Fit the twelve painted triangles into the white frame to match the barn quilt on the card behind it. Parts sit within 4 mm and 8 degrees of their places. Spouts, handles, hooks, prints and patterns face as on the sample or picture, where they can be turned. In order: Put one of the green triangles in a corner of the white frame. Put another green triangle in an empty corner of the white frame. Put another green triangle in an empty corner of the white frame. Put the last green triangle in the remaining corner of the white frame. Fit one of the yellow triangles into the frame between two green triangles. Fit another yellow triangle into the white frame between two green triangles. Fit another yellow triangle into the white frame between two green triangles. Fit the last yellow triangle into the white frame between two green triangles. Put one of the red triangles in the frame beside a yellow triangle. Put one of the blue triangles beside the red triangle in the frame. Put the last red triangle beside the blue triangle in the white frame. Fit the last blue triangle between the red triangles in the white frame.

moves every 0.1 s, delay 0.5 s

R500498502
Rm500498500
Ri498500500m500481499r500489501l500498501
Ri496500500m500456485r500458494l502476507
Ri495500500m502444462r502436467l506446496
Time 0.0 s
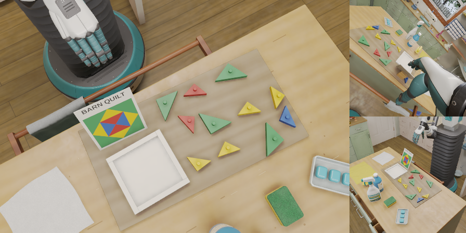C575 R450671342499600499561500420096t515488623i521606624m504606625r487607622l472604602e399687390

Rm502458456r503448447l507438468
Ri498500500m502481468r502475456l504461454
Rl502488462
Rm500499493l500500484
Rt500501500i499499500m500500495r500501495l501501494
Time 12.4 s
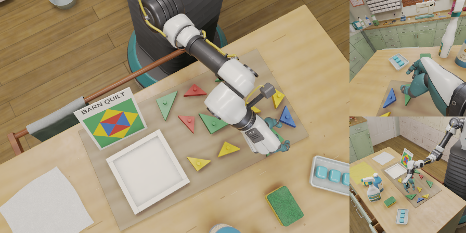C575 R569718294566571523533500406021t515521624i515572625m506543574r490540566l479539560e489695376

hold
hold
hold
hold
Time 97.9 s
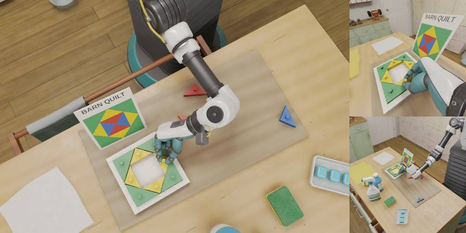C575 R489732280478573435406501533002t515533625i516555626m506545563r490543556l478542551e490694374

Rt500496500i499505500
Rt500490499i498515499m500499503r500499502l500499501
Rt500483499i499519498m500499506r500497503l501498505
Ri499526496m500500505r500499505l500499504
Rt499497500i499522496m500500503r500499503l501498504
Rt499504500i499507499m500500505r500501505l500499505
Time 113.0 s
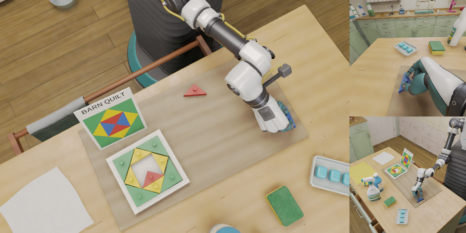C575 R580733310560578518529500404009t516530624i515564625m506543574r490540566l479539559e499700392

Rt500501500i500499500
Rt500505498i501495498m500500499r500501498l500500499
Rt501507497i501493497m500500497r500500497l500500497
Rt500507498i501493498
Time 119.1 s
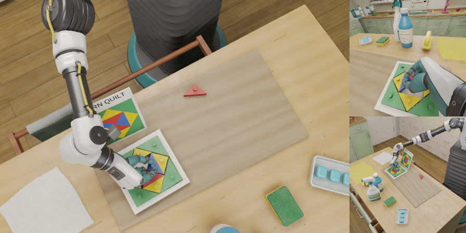C575 R481730274557577529545500411000t516536624i516558626m506544568r490541561l479541555e435673359

hold
hold
hold
Rt500502499i500498499
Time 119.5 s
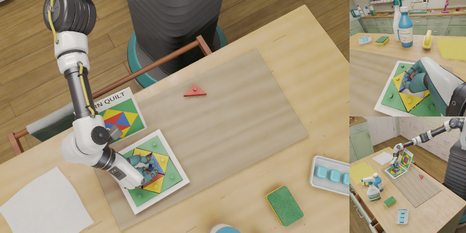C575 R482731274557577528545500410000t516536624i516558626m506544568r490541561l479541555e435673359

Rt500501500i500500501
Rt500498500i500502500
Rt500496500i500504500
Rt500489500i499511499m500500502r500500501l500499501
Rt500487500i499514500r500500502l500499502
Ri499510500m500500502l500498503
Rm500500502r500500502
Rm500500502r500500502l500500502
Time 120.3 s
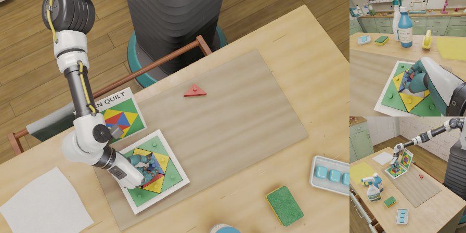C575 R482731275557578528544500410003t516534624i516560626m506544568r490541561l479541555e435673360

Rm500500502r500500502
R501497502m500500502r500500502l500500501
R501494502m500500502l501500501
R501488502500499500500m500500502r500499501
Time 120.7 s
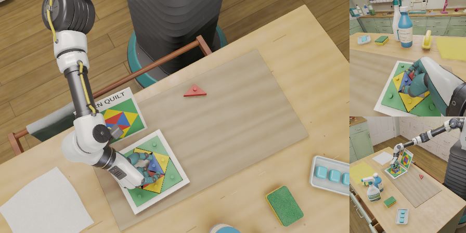C575 R482731274557578528544500410022t515521624i515572626m506544570r490541563l478539558e435673360

R502480505500498500500r500499501
R506476513500495500500
R512478524500490500500
R521485537500484500500
R528492548500479500500
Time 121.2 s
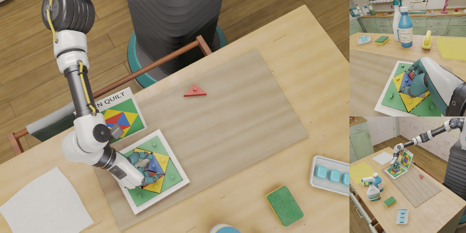C575 R482730275557578528544500410023t515521624i515573626m506544573r490541565l479539559e434673360

R532496555500476500500
R534498559500474500500
R535498560501473499500
R535499560501473500500
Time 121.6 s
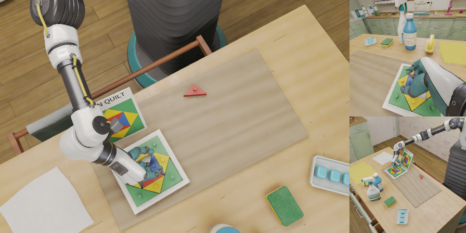C575 R485723281553578533553500415023t515521624i515573626m506544574r490540566l479539559e427669362

R535499558500473500500
R533501554500476500500
R527504545500480499500
R519507533500486500500
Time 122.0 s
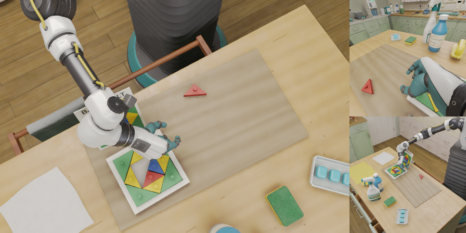C575 R497722303540578548577500436023t515521624i515573626m506544574r490540566l479539559e424671365

R511508520500491500500
R505507509
R502504503
hold
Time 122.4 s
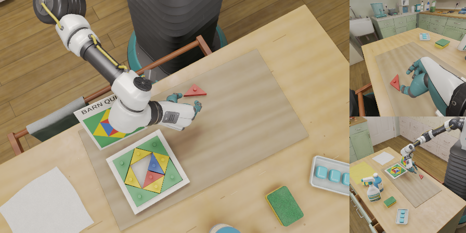C575 R509722325521578559594500466023t515521624i515573626m506544574r490540566l479539559e431680369

hold
hold
R501504501t500505500i500494500
R501510501
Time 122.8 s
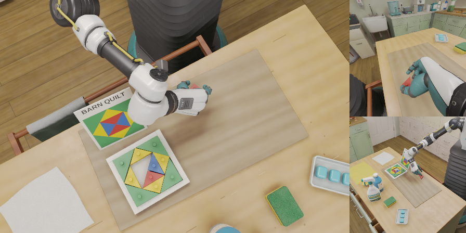C575 R513726332515578561597500477023t515521624i515573626m506544574r490540566l479539559e435685371

R500514501t500505500i500494500
R500513501t499504500i500494500
R500510501t499504500i500494500
R501506501t499504500i500494500
R501502501t500504500i500493500
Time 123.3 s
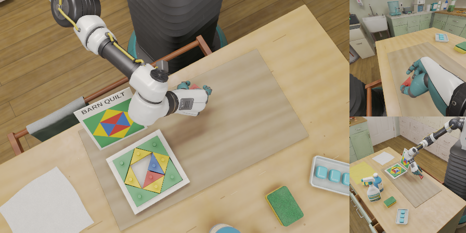C575 R513727332515578561597500477019t516523624i515570626m506544574r490540566l479539559e436686371

Rt500504500i500493500
R500499501t500505500i501493500
Rt500505500i501493499
Rt500501500i501495499
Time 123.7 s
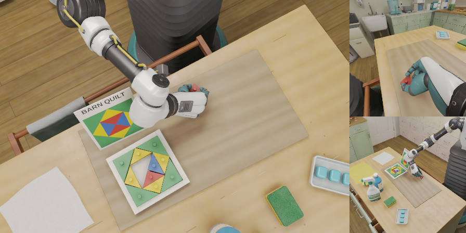C575 R513733332515578561597500477010t515528624i515563626m506544574r490540566l479539559e438688372

Rt500505498i501493497m500500499r500500499l500500499
Rt501508497i502491496m500500497r500500497l500500497
Ri501492497
Rt501510498i502491498m500500497r500500497
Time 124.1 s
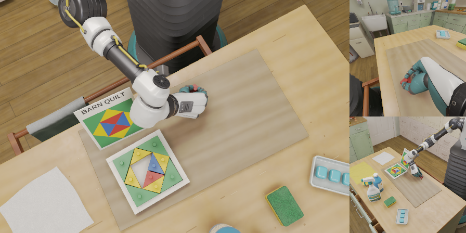C575 R513733332515578561597500477003t515532625i516556626m506544574r490540566l479539559e438688373

Rm500500497r500500497l501501498
Ri502490497m500500497l501501498
R501496501i501489496m500500497r500500497l501501498
R501491501t501509497m500500497r500500497l500500498
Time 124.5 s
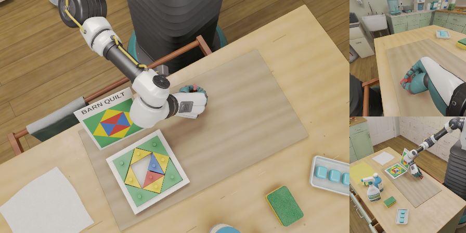C575 R513733332515578561597500477001t515533624i517554625m506544572r490540564l479539558e438688373

R500483501m500500497l500500498
R500475500500502500500m500500497r500501497l500500498
R499471497500506500500
R498470493499512500500i501491497m500501498l500501498
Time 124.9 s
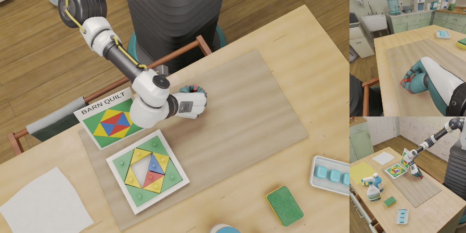C575 R513733332515578561597500476001t515533625i517554626m506544568r490540561l479540555e438688373

R495475489498518501500
R494482486498524501500m500501498r499501499
R492489483499528501500
R492493482499531501500
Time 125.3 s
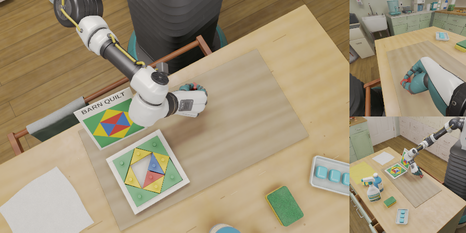C575 R513726332516578561597500475001t515533624i516554626m506544565r490541558l479540553e433684371

R492495482498530501500r500502499l500501500
R493496485498527500500
R493497486499524500500
R493497487500523500500
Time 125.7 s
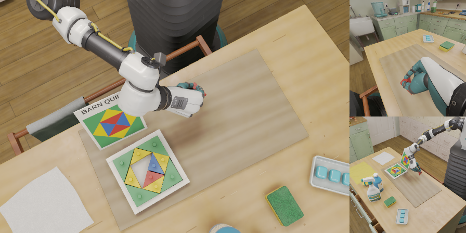C575 R511718326530579553587500451002t515533624i516554626m506545563r490541556l478541551e418670369

R493497487500522500500
R493497488500523500500
R492498486500525500500
R490498484499528500500
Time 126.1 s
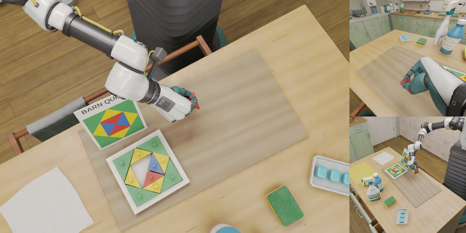C575 R508717319546581537562500421002t515533624i516554626m506545562r490543556l478542551e409655369

R488498482499530500500
R487498481500531500500
R486499481500531500500
R486499481500532500500
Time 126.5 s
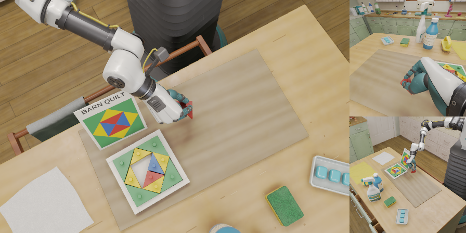C575 R505716313555581521535501406002t515533624i516554626m506545562r490543556l478542551e407657373

R485500481500531500500
R485500481500532500500
R484501480499531500500
R484501481499531499500
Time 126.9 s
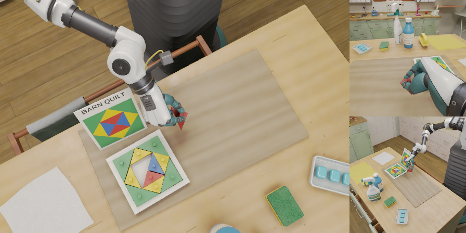C575 R500716305559581498496500400002t515533624i516554626m506545562r490543556l478542551e410670381

R482502480499531499500
R482502480499531499500
R481502480499531500500
R481503480499531500500
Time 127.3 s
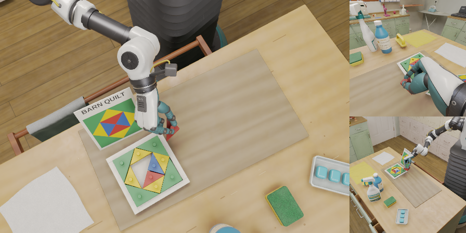C575 R493716296553581473454500411002t515533624i516554626m506545562r490543556l478542551e422688387

R482505481498529500500
R483509483498526500500
R487513487499520500500
R490515491499514500500
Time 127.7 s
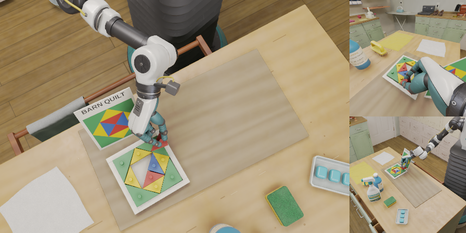C575 R485717288539579453422500437002t515533624i516554626m506545562r490543556l478542551e438697387

R495514496499508500500
R498511500
R500505501
hold
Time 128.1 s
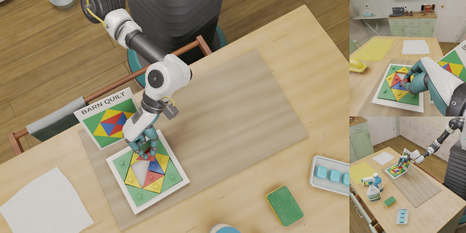C575 R477720280518578440404500470002t515533624i516554626m506545562r490543556l478542551e452700382

hold
hold
R501499501500501500500
R501501500499502500500
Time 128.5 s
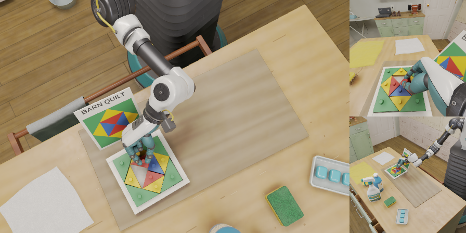C575 R475726278512578438402500480002t515533624i516554626m506545562r490543556l478542551e455700382

R501502500499503500500
R500502500499502500500
R500502501
R500503501
R500503501
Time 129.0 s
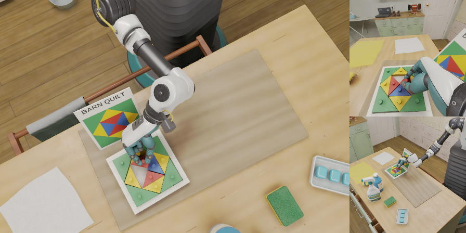C575 R475727277512577438402500481002t515533624i516554626m506545562r490543556l478542551e456700382

R501503501
R501503501
R501503502
R500503502
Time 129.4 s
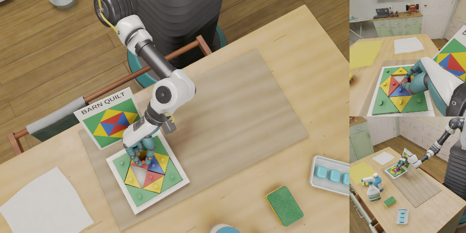C575 R474728277511577437401500483002t515533624i516554626m506545562r490543556l478542551e457701382

R500503502t503510497
R500502501
R500501501500501500500
hold
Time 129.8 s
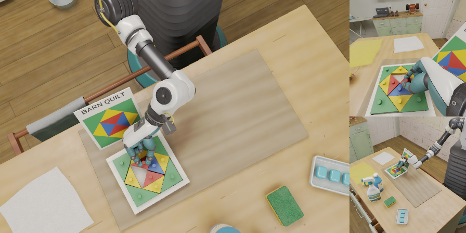C575 R475730277511577437401500483002t515533624i516554626m506545562r490543556l478542551e457701382

hold
hold
hold
Rt501505499i501495498
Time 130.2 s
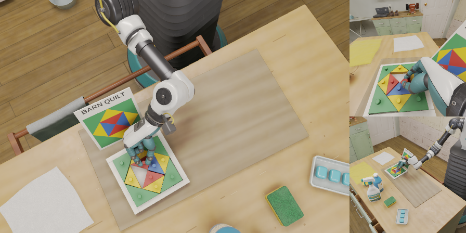C575 R474731277511577437401500483002t516533624i516554626m506545562r490543556l478542551e458701383

Rt500501500i500499500
Rt500498500i500502500
Rt500496500i499504500
Rt500493499i499511499m500499502r500499502l500499501
Rt499493500i498516499m500499507r500498504l501498503
Rt499498500i498518498m500499509r500496505l501498506
Rt499503500i499511497r500498506l500499504
R500498501t499505500m500501503r500500504
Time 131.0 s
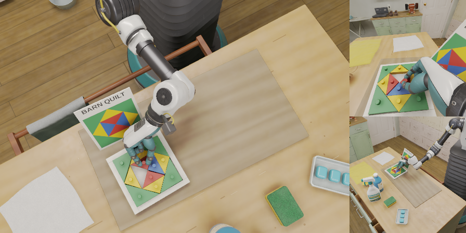C575 R474731278510577437401500484004t516531625i516555626m506545562r490543556l478542551e458701383

R500496501t499505500i500498500m500500502r500501503l500500502
R500489501500499500500t499504500i500494502m500500502r500500502
R500480500500498500500t499501500i500493502r500500502
R498474499502495501500t500499500m500500502r500500502l501500502
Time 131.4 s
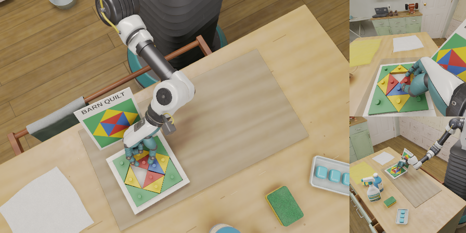C575 R474731278510577437401500484016t516526624i515571624m507544571r490540561l478540556e458701383

R495474498504490501500
R492477496506484502500
R490482495508478503500i500499500l500499501
R489486494510474504500
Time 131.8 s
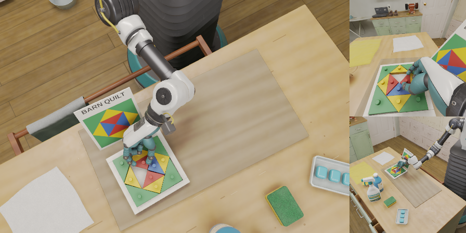C575 R474729278511577437401500483010t515531624i515568625m507544573r490540564l478540558e456701382

R488488493510472505500
R488488493510471507500
R489489493509472508500
R491489494508474507500
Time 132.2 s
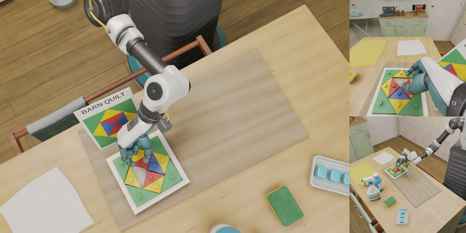C575 R472721276519581444405500468009t515530624i515565625m507544574r490541566l479540559e444696379

R493490495506478506500
R495492497504484505500
R497495498502491503500
R499497499501496501500
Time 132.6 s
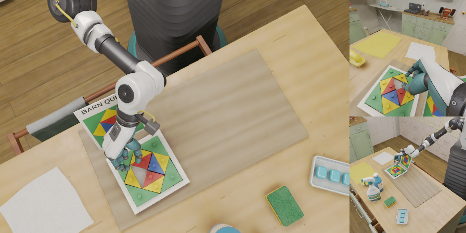C575 R468717274529589466424499435009t515530624i515564625m507544574r490541566l478539560e425681374

hold
hold
hold
hold
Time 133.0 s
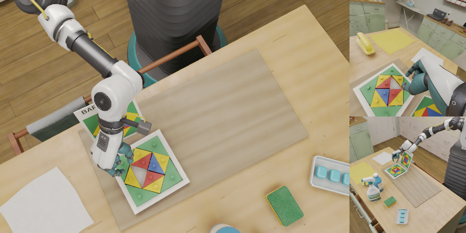C575 R465714273529594481445500416009t515530624i515564625m507544574r490541566l478539560e417668370

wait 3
B500500497
B500500488
R500499501 B500500473
R500499501 B500500458
B499500445
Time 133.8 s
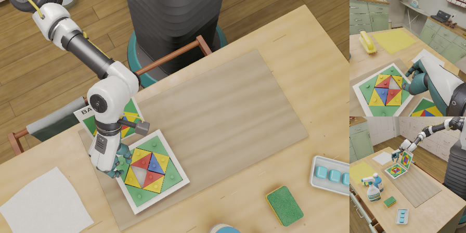C575 R465714272529594482446500416009t515530624i515564625m507544574r490541566l478539560e416667370

B499500435
B499500427
B500500424
B499500425
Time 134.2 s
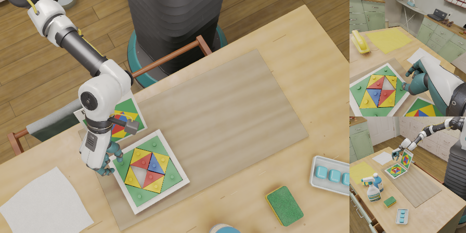C575 R452714275528594480441500419009t515530624i515564625m507544574r490541566l478539560e411668376

B499500429
B499500436
B500500446
B500500457
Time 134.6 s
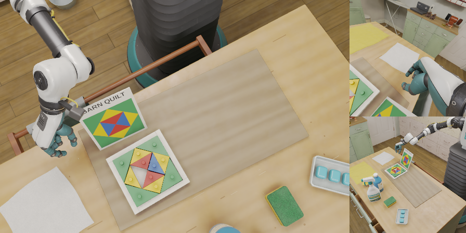C575 R417714289523594475426500433009t515530624i515564625m507544574r490541566l478539560e397668395

B500500473
B500500488
hold
hold
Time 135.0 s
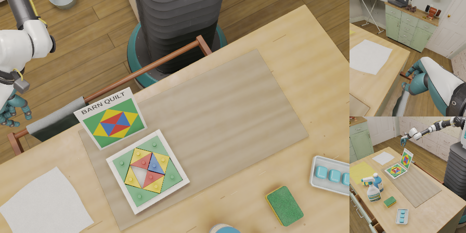C575 R388714308518594471415500448009t515530624i515564625m507544574r490541566l478539560e388667416

hold
hold
hold
R502498501500499500500t500494500i500506500
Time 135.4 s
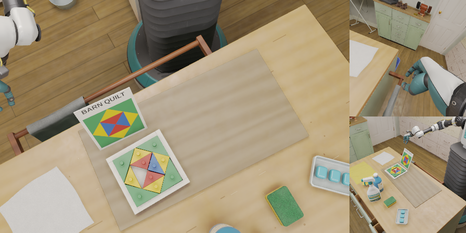C575 R381714313517594470412500452009t515530624i515564625m507544574r490541566l478539560e386667422

R503499501501496501500t500491500i500509500
R506499502502491502500
R510500502503485502500t500496500i500504500
R514501503504478503500
R516502504506473504500
